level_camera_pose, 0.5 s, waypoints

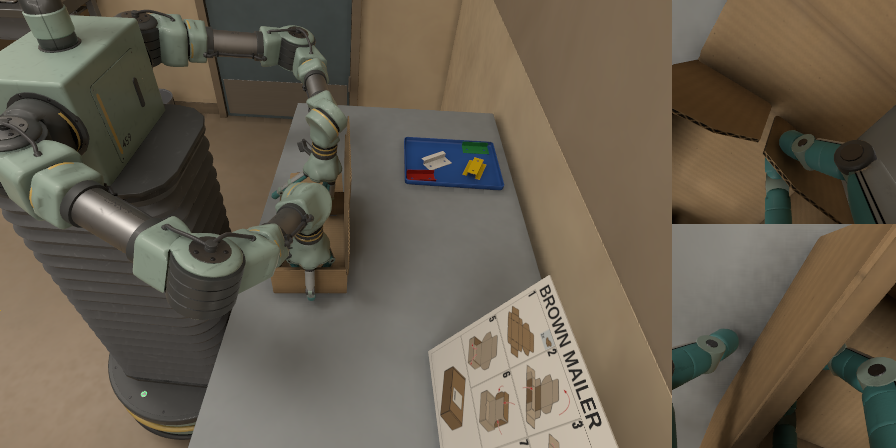R -54 780 588, 0 100 2, -2 -2 100, 44, tips 0 -46 146, 19 12 147, -18 11 147. L -40 749 819, -9 100 -1, 39 4 92, 70, tips 0 5 145, 99 -59 124, -3 -8 146. Base. Camera 802, 0 72 70, 100 0 0
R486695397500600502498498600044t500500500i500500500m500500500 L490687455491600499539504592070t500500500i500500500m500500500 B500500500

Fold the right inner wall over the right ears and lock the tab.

R486695396500600504498496600026i493495499m501499499 L490688455493600500539503592054t500494496i497510506m507511494
